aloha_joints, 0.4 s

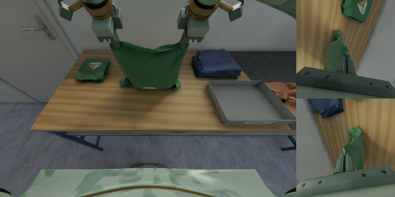R joints 115 34 -83 104 -136 113 122, 547 -132 283, 45 1 -89, -89 0 -45, 4. L joints 129 31 -101 103 119 -96 10, 548 119 283, 45 -1 -89, 89 0 45, 4. Torso joints 287. Base. Head 0 55. Camera 159 0 471, 57 0 -82, 0 -100 0
[2.251, 0.549, -1.760, 1.798, 2.079, -1.670, 0.179, 0.04, 2.003, 0.594, -1.445, 1.819, -2.376, 1.977, 2.130, 0.03, 0.287, 0.000, 0.000, 0.000, 0.000, 0.961]

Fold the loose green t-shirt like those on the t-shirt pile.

[2.214, 0.575, -1.794, 1.907, 2.104, -1.651, 0.243, 0.02, 1.930, 0.628, -1.449, 1.933, -2.360, 1.997, 2.204, 0.02, 0.287, 0.000, 0.000, 0.000, 0.000, 0.960]
